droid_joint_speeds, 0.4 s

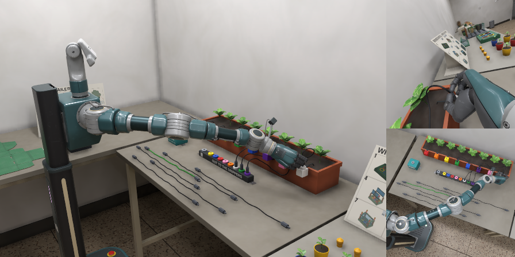R joints 90 50 -123 32 -131 28 -30, 719 -686 143, 84 -16 -52, -18 -98 0, 0, tips 20 37 105, 20 55 105, 7 44 70, -10 40 62, -21 39 56. Torso joints 625. Base. Camera -433 -1627 836, 51 78 -35, 83 -56 -4

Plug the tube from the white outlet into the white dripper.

[-0.01, 0.00, 0.00, -0.01, 0.01, -0.01, -0.01, 1.00, 0.000, 0.000, 0.000, 0.000, 0.000, 0.000, 0.000, 0.000, -0.012, 0.000, 0.002, -0.011, -0.002, 0.002, -0.007, -0.001, 0.000, 0.000, 0.000]
